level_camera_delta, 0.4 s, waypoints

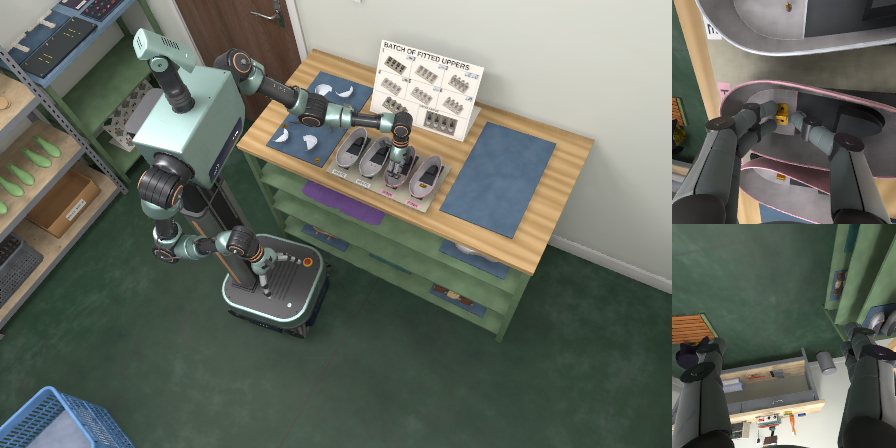R -394 1560 700, 34 93 -13, 58 -10 81, 126, tips 0 -75 146, 12 74 147, -12 74 147. L 6 1684 1171, -11 98 -17, 52 21 83, 15, tips 0 17 146, 12 -15 147, -12 -15 147. Base. Camera 1726, -12 86 49, 99 14 0

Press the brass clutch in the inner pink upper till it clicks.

R500500500501501499500 L500497500503500498503t500502500i500498499m500498499 B500500500
